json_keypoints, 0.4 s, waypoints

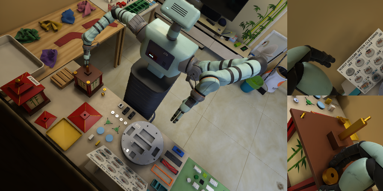R 224 -480 196, 0 -1 -100, 84 54 -1, 34, tips 12 16 104, 20 63 105, 5 62 105. L 365 292 640, 1 0 -100, -100 -1 -1, 81, tips 13 10 103, 18 -89 104, 3 -90 105. Base. Camera 816 234 1320, -51 -15 -85, -59 77 22
{"right": {"points": [224.5, -478.9, 315.7, 201.3, -494.3, 195.9, 246.7, -465.2, 195.5], "thumb": [12.2, 16.0, 104.1], "index": [19.8, 62.5, 105.2], "middle": [5.5, 62.4, 105.4]}, "left": {"points": [363.7, 291.9, 760.4, 314.2, 291.4, 640.1, 414.8, 292.0, 640.8], "thumb": [12.7, 10.4, 103.3], "index": [17.8, -89.0, 104.3], "middle": [3.5, -89.5, 105.2]}, "base": [0.0, 0.0, 0.000]}

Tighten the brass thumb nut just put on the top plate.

{"right": {"points": [224.5, -478.8, 316.3, 220.3, -505.1, 196.2, 230.5, -452.3, 196.4], "thumb": [12.1, 15.5, 104.3], "index": [19.8, 62.2, 105.1], "middle": [5.5, 62.5, 105.4]}, "left": {"points": [363.1, 292.0, 760.7, 313.6, 291.6, 640.4, 414.2, 292.2, 641.0]}}
